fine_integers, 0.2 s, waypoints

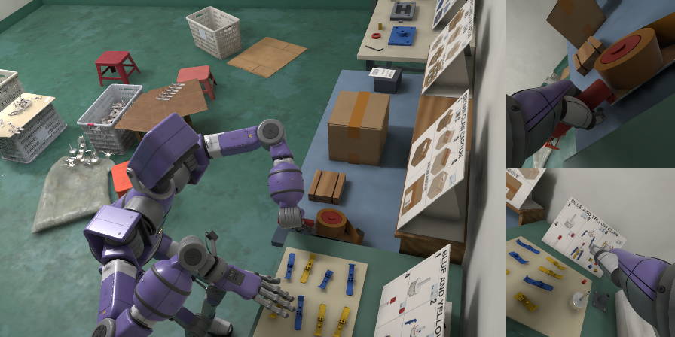R 513 -252 312, 14 0 -99, 99 -1 14, 30, tips 55 104 74, 27 143 97, 4 153 102, -17 145 98. L 451 213 21, -20 -2 -98, 6 -100 0, 0, tips 40 -48 114, 22 -55 118, 5 -44 102, -11 -44 104. Base. Camera 860 -773 1326, -35 65 -67, 93 35 -14
51349,-25161,31188,21648,21330,1504,2959,5515,10369,7433,2685,14339,9666,421,15317,10187,-1725,14455,9844,45080,21326,2118,31137,945,-3218,0,3968,-4796,11449,2151,-5471,11779,477,-4361,10197,-1083,-4418,10371,0,0,0

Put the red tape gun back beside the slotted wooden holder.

51344,-25168,31194,21648,21330,1506,2965,5484,10373,7454,2710,14272,9730,478,15290,10214,-1730,14454,9837,45078,21333,2118,31178,923,-3240,5283,2268,-1896,12449,2051,-8071,12579,377,-9261,12697,-1283,-8718,12170,0,14,0
